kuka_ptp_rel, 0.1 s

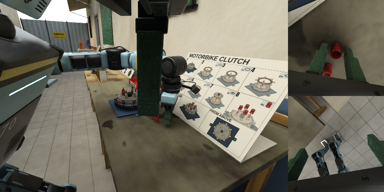R joints 159 65 -91 111 -61 114 -107, 398 -338 253, 0 0 -100, -35 -94 0, 110. L joints 124 11 -92 71 93 -90 27, 588 38 24, -1 0 -100, -54 -84 0, 31. Torso joints 337. Base. Camera 389 -398 307, 21 91 -36, 98 -22 1

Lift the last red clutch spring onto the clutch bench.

L: PTP_REL {A1 0.78, A2 -0.02, A3 0.59, A4 -0.05, A5 0.47, A6 -0.95, A7 0.01}
